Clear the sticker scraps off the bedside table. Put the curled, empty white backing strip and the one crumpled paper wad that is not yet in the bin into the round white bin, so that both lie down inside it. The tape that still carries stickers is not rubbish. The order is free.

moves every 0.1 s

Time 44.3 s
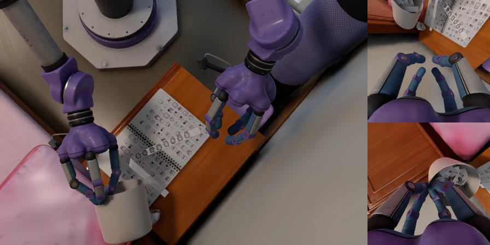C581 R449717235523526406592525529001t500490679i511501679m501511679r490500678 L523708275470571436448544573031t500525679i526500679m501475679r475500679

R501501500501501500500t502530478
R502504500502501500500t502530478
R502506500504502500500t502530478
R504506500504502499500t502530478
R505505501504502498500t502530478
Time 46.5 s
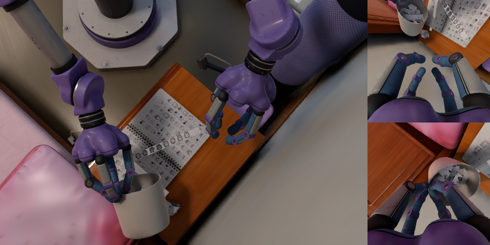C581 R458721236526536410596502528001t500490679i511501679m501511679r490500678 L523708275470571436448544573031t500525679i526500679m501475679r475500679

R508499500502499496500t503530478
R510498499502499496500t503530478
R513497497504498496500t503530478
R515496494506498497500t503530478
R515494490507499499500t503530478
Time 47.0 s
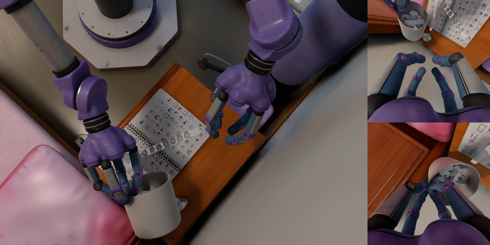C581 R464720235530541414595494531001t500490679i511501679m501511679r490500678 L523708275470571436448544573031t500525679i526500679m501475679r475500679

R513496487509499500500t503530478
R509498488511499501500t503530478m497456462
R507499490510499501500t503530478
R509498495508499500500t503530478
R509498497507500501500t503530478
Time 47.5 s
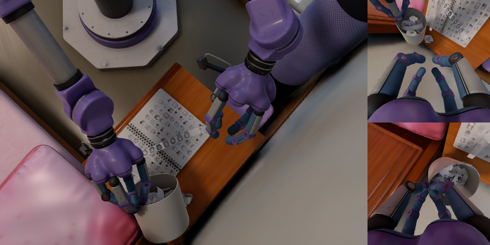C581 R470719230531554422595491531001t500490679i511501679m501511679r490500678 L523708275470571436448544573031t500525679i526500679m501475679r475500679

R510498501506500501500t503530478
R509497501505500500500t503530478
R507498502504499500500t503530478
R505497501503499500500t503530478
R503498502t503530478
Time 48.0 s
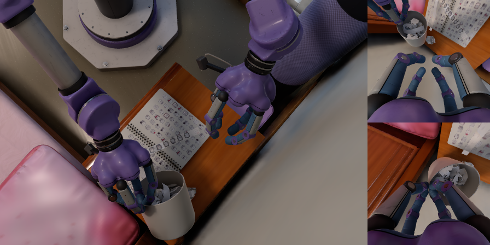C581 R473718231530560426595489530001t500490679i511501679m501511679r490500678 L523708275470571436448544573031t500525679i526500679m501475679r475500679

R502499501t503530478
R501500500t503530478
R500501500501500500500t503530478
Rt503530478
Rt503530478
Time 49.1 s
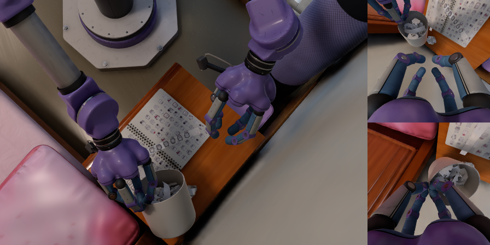C581 R473720232532559426595486529001t500490679i511501679m501511679r490500678 L523708275470571436448544573031t500525679i526500679m501475679r475500679

R500504505499502498500t503530478
R501502505501502498500t503530478
R502501504502501498500t503530478
R504498502503501498500t503530478
R505499503505501498500t503530478
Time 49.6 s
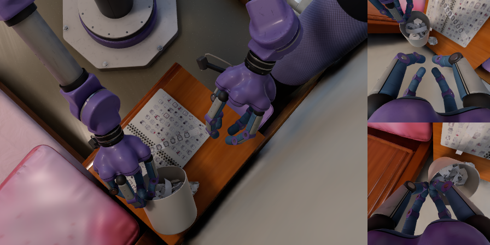C581 R474721234531561427595482526001t500490679i511501679m501511679r490500678 L523708275470571436448544573031t500525679i526500679m501475679r475500679

R506498502506500498500t503530478
R506500503506499498500t503530478
R506500504506498497500t503530478
R505500505505498497500t503530478
R504500505504497497500t503530478
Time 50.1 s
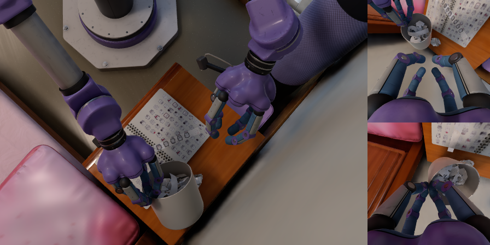C581 R477721236535566434594476526001t500490679i511501679m501511679r490500678 L523708275470571436448544573031t500525679i526500679m501475679r475500679

R504501507503496497500t503530478
R503501508503496496500t503530478r537503470
R503501509503496495500t503530478
R502500509502496495500t503530478
R501500510501496494500t503530478
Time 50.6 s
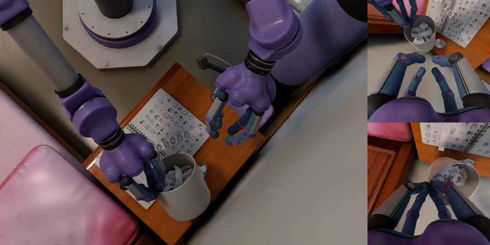C581 R480723239543567440590469531001t500490679i511501679m501511679r490500678 L523708275470571436448544573031t500525679i526500679m501475679r475500679

R500500511500496494500t503530478
R499500513499497493500t503530478
R500498512498498494500t503530478
R499500514498499494500t503530478
R498501514498499495500t503530478i454491457
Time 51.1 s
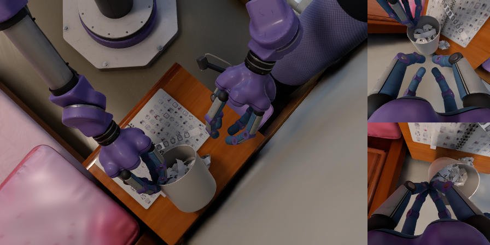C581 R481725244553562443585460535001t500490679i511501679m501511679r490500678 L523708275470571436448544573031t500525679i526500679m501475679r475500679

R497498510499500497500t503530478
R498497508499500498500t503530478
Rt503530478
Rt503530478
Rt503530478
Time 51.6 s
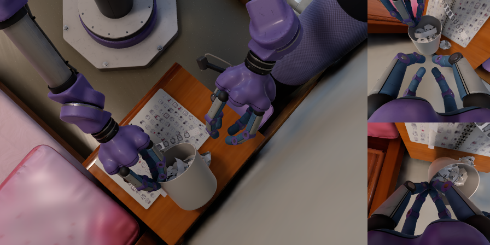C581 R482725245555560442583458536001t500490679i511501679m501511679r490500678 L523708275470571436448544573031t500525679i526500679m501475679r475500679

Rt503530478
Rt503530478
R498495504t503530478
Rt503530478
R500494504501500500500t503530478
R501494504502500501500t503530478
R502493504t503530478
R503492504503501501500t503530478
R502492504503501502500t503530478
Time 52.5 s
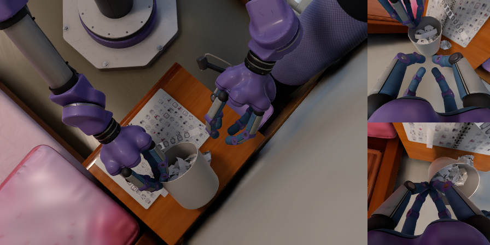C581 R483725245555562444583457535001t500490679i511501679m501511679r490500678 L523708275470571436448544573031t500525679i526500679m501475679r475500679

R504490503504501502500t503530478
R503491504505501502500t503530478
R503490504506501502500t503530478m496457462
R502489503506502503500t503530478
R501489502507504503500t503530478
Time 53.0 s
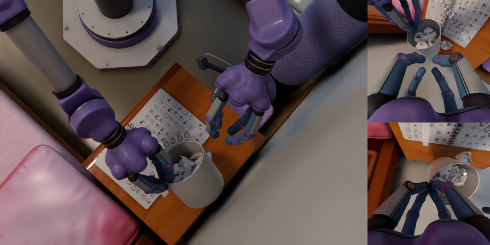C581 R486723245553568449585457531001t500490679i511501679m501511679r490500678 L523708275470571436448544573031t500525679i526500679m501475679r475500679

R499489502508505503500t503530478
R496489500509507503500t503530478
R493489499509509504500t503530478
R490490498509510503500t503530478
R488489495509511503500t503530478
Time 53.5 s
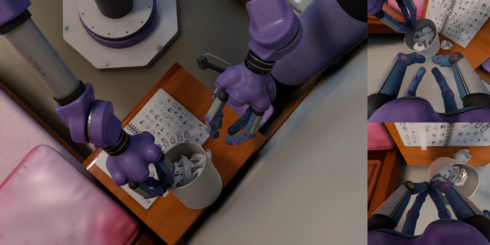C581 R485720243546577456589457516001t500490679i511501679m501511679r490500678 L523708275470571436448544573031t500525679i526500679m501475679r475500679

R487489495506510502500t503530478
R489492498504509502500t503530477
R491491498502509503500t503530477
R493492500501508504500t503530477
R493493501t503530478
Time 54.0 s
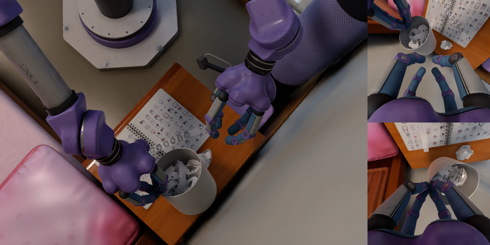C581 R481719239544580459588453504001t500490679i511501679m501511679r490500678 L523708275470571436448544573031t500525679i526500679m501475679r475500679

R495493502499506505500t503530478
Rt503530478
Rt503530477
Rt503530477
Rt503530478
R498494504499505505500t503530478
R500492504500506503500t503530478 L500498499500500499500
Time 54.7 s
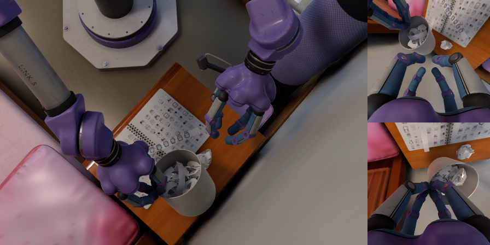C581 R481719239544580459588453503001t500490679i511501679m501511679r490500678 L523708275470571436448544573031t500525679i526500679m501475679r475500679

R502490505502507501500t503530477i454491456 L500495497501501497500
R505490507505508500500t503530477 L500492495503502495500
R507492512508510498500t503530478 L500489493504502493500
R508492514510511498500t503530477 L500487491505503492500
R505496517511511498500t503530477 L499487490505503491500
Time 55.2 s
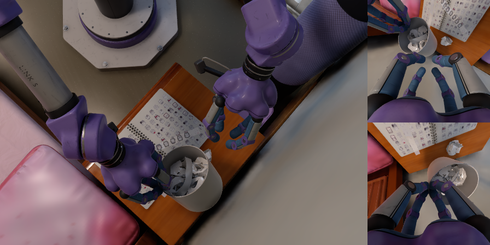C581 R485717243546583468584448485001t500490679i511501679m501511679r490500678 L523703272476578442456545578031t500525679i526500679m501475679r475500679

R505497517511512498500t503530477 L499488490505503491500
R505498518511511498500t503530478 L498489490505503491500
R505498518511511498500t503530478 L497489489505503491500
R505498518511511498500t503530478 L496491488506503491500
R505499518512511498500t503530478 L496492488505503491500
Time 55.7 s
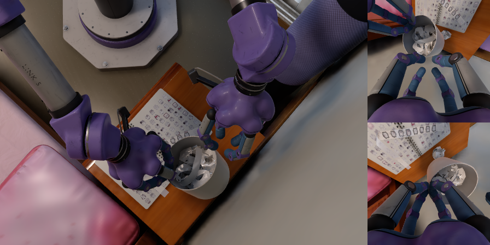C581 R488717252547586480575449459001t500490679i511501679m501511679r490500678 L522698266486586450468544584031t500525679i526500679m501475679r475500679

R505498518512510498500t503530478 L496494487505503491500
R505498518512510498500t503530477 L494495487505503491500
R505498517512510497500t503530478 L494495486505503491500
R505498517512510497500t503530478 L493496487505504491500
R505497516512509497500t503530478 L493497487505503491500
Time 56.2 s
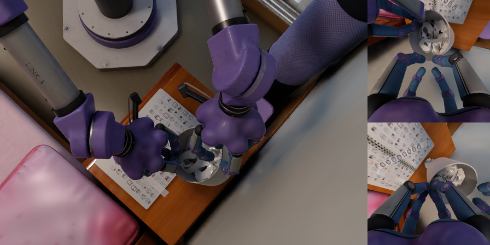C581 R491717261549587492564459435001t500490679i511501679m501511679r490500678 L520696260497591459481540590031t500525679i526500679m501475679r475500679

R505497515512508497500t503530478 L493498487505503491500
R504497512510507497500t503530478 L494499489504502493500
R503498509507505498500t503530478 L496499492503502495500
R502498506504503499500t503530478 L498499495502501497500
Rt503530478 L499499498
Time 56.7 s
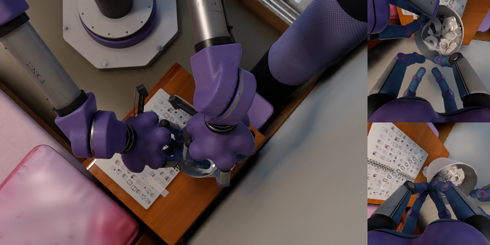C581 R493716266550586500557467424001t500490679i511501679m501511679r490500678 L518695255505593464487536592031t500525679i526500679m501475679r475500679

R500499501500500499500t503530478
Rt503530478
Rt503530478
R501500499t503530478
Rt503530478 L499502500500499500500
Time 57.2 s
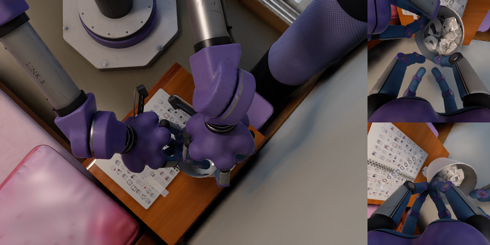C581 R493716266551586500556467425001t500490679i511501679m501511679r490500678 L518695256505593464487536592031t500525679i526500679m501475679r475500679

Rt503530478 L499505501501498501500
R500500500t503530478 L501509502
Rt503530478 L504513502501499501500
Rt503530478 L506515501
Rt503530478 L507515500
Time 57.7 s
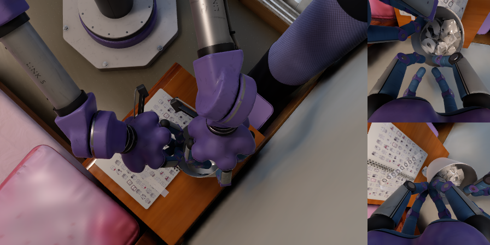C581 R493716266551586500556467425001t500490679i511501679m501511679r490500678 L519701256505594466484535592031t500525679i526500679m501475679r475500679

Rt503530478 L506514500
Rt503530478 L505511500t500496500i496500500m499503500r503500500
Rt503530478 L503507500t500495500i495500500m499505500r504500500
Rt503530478 L502504500t500495500i495500500r504500500
Rt503530478 L500502500t500495500i495500500m500505500r505500500
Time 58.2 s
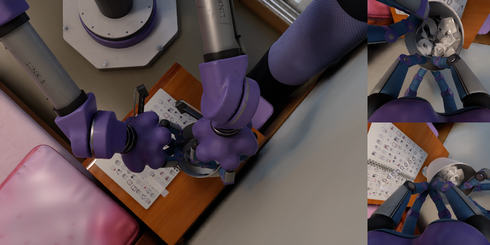C581 R493716266551586500556467425001t500490679i511501679m501511679r490500678 L521706256505594466484535592021t500520679i521500679m500479679r478500679

Rt503530478 Lt500495500i495500500m500505500r505500500
Rt503530478 Lt500495500i494500500m500505500r505500500
Rt503530478 L500500500t500494500i494500500m500506500r500501500
Rt503530478 Lt500494500i494500500m500501500
Rt504530478r537503471 Lt500494499i494500499
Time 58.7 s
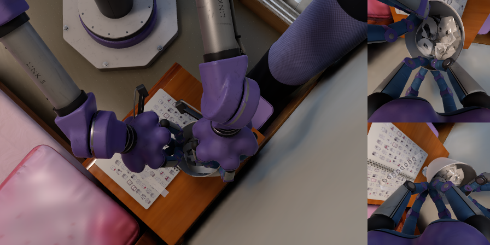C581 R493716266551586500557467425001t500490679i511501679m501511679r490500678 L521706256505594465484535592008t500511679i513500680m499483680r481500679

Rt504530478 Lt500494499i493500499
Rt504530478 Li493500499
Rt504530478 Lt500492495i487501492m501514493r512500494
Rt504530478 Lt500484489i475501482m501526484r524500486
Rt504530478 Lt500477483i465501472m501535475r533500477
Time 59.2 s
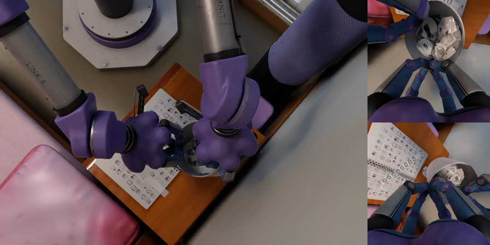C581 R493716266551586500557467425001t500490679i511501679m501511679r490500678 L521706256505594465484535592002t500508678i510499679m499486678r485499677

Rt504530478m496457463 Lt500477483m501534475
Rt504530478 Lt500475481i462501469m501537472r532503476
Rt504530478 Lt500472478i459501464m501540467r535504472
Rt504530478 Lt500471477i457501462m502541466r536504471
Rt504530478
Rt504530478
Rt502519488i468494476m497472480r524502484 Lr536505471
Rt500503498i494499497m499495497r504500498
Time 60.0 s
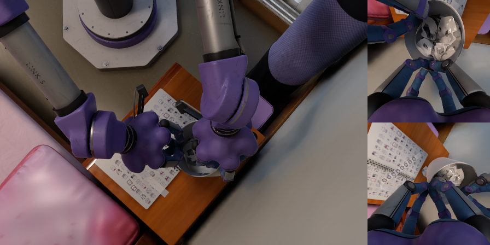C581 R493716266551586500557467425002t500490679i511501679m501511679r490500678 L521706256505594465485535592000t500507678i510499679m499487678r487497676

R500500500501500499500t500498500i502500500m500501500r498500500 Lr535505472
Rt500497500i503500500m500503500r497500500 Lr535506472
R500500500501500499500t500493499i507500499m499507499r493501499
Rt500486499i511499499m499512499r486501500 Lt500470476m502540467
R499499500501500499500t500486499m499512500r487501501
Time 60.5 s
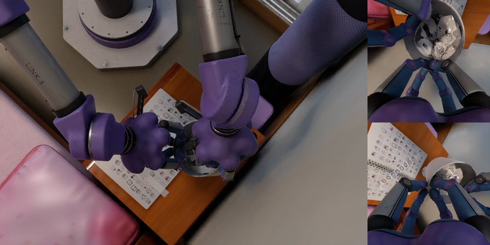C581 R493716266552586501556467424019t500480678i519501679m501518678r482500677 L521706256505594465484535592000t500507678i510499679m499487677r487498676

R498497500501499498500t500493500i506499500m499507501r493501501 Lm503540467
R496494499502498498500t500500501r499500501 Lr535506473
R495491499504498498500 L501500500501500500500r535507473
R494489499505497497500t500502500
R493486499506497497500 Lt500470475r534507473
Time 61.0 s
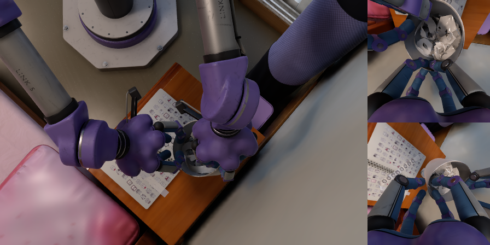C581 R491713265555583507557468425031t500475679i525500679m500525679r475500679 L521706256505594466484534593000t500507678i510499679m499487678r487498676

R491486498506497497500
R488488495504497498500 Lm503539467
R481492493503497499500
R476492491503497499500 Lm503539468
R470492491504497498500
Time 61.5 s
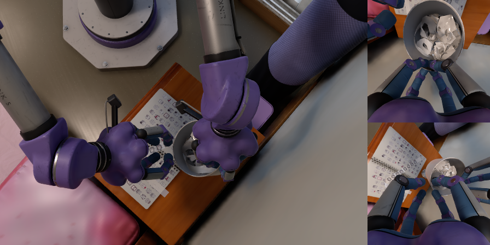C581 R484707263557581516560472425031t500475679i525500679m500525679r475500679 L521706256505594466484534593000t500508677i510499679m499488677r487498676

R466492491505497498500
R465491493505497498500 Lt500469475m504539468r534508474
R465491494505497497500
R467489494505498497500
R469490495505498497500
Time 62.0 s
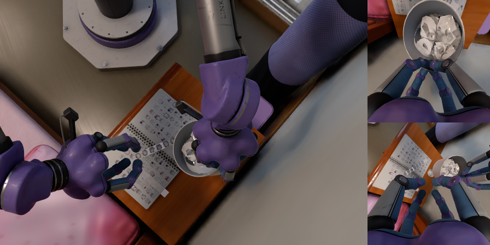C581 R466702259559576525563476426031t500475679i525500679m500525679r475500679 L521706256505594466484534593000t500508677i510499679m499488677r487498676

R477490495504498497500
R483494499 L500499500m504538469r533509475
R491496499
R497497499
hold
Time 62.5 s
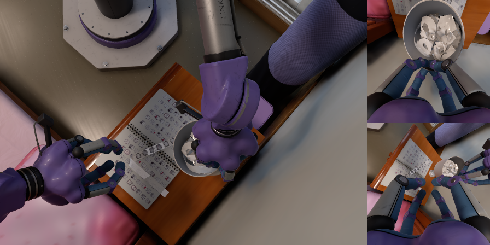C581 R458699257561574529563476426031t500475679i525500679m500525679r475500679 L521706256505594466484534593000t500508677i510499679m499488677r487498676

R500500501501500500500
R500500500 Lt500468474r532509475
hold
hold
L500501501499498500500
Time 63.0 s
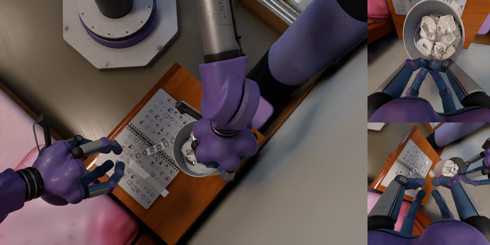C581 R458699257561574529563477426031t500475679i525500679m500525679r475500679 L521706256505594466484534593000t500507677i510499679m499488677r487498676

L500502502499495501500t500468473m505537470r532510476
L499503503499491502500
L500504504498488502500
L500506506497485503500
L500506506497482503500
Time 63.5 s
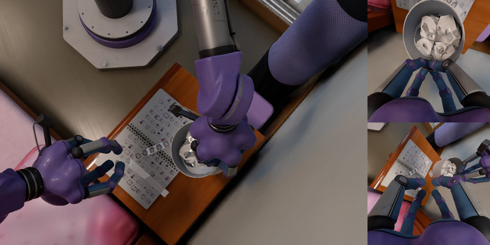C581 R458699257561574529563477426031t500475679i525500679m500525679r475500679 L521708258508593464467536587000t500507677i510499679m499488677r487498676

L500506506497482503500r531511477
L499507506497482503500
L501507506497482503500
L500507506497482503500
L500507506497483503500
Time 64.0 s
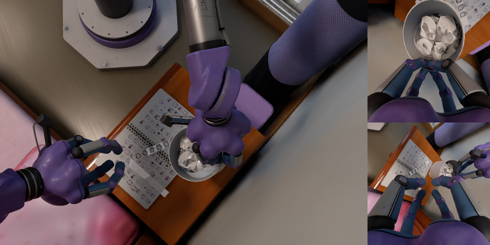C581 R458699257561574529563477426031t500475679i525500679m500525679r475500679 L522712261515592463439538569000t500507677i510499679m499488677r487498676

L500507505497484503500t500467472m506536471
L501506503498488503500
L500507503499493502500
L500510502500497500500r530512478
L499513502
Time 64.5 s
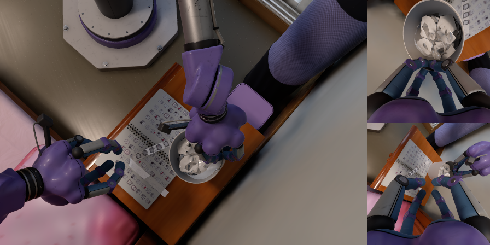C581 R458699257561574529563477426031t500475679i525500679m500525679r475500679 L522716263518591463426537556000t500507677i510499679m499488677r487498676

L500513501499500500500
L500512501
L500506500500500500500
hold
L500502501m507536472r529512479
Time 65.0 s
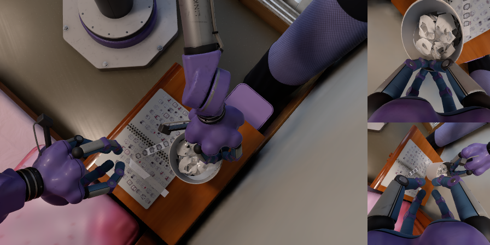C581 R458699257561574529563477426031t500475679i525500679m500525679r475500679 L522720263519591463426538555000t500507677i510499678m498487678r487499676

hold
hold
hold
L503501503
L507501505501500500500t500466471r528512480
